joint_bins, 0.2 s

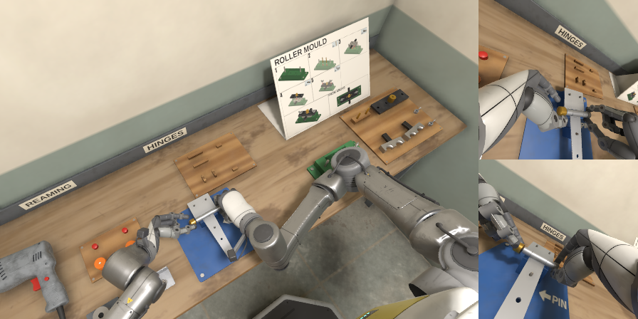R joints 55 27 -86 121 -8 -102 104, 558 24 62, 43 7 -90, 90 -7 42, 3, tips 16 37 133, 18 64 135, 7 49 67, -11 46 60. L joints 48 69 -71 121 65 -22 105, 573 128 64, -20 -89 -40, -87 -2 49, 20, tips 14 -25 134, 17 -76 135, 6 -46 79, -11 -44 70. Torso joints 722. Camera 252 183 935, 41 -30 -86, -57 -82 2

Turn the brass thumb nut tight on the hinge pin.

128 128 128 128 128 128 128 0 128 128 128 128 128 128 128 128 128 128 128 128 128 125 132 126 120 122 137 49 128 128 128 128 128 128 128 127 129 128 128 128 128
